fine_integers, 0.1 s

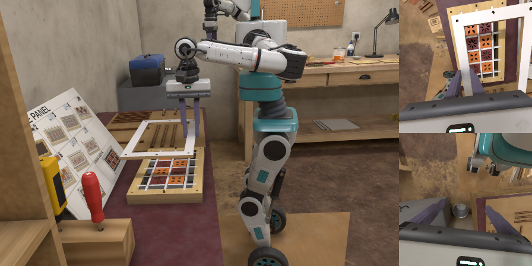R 310 -208 281, 0 0 -100, 0 100 0, 128. L 227 594 121, 1 -1 -100, 98 20 1, 26. Base. Camera -19 1447 450, 23 -91 -35, -97 -23 -5
30958,-20800,28115,-3,-31416,-11,12800,22686,59432,12122,19747,24238,-81,2554,0,0,0

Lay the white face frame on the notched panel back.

30972,-20799,28117,-4,-31416,-2,12800,20513,63103,9922,19823,24331,-39,16,0,-1,2
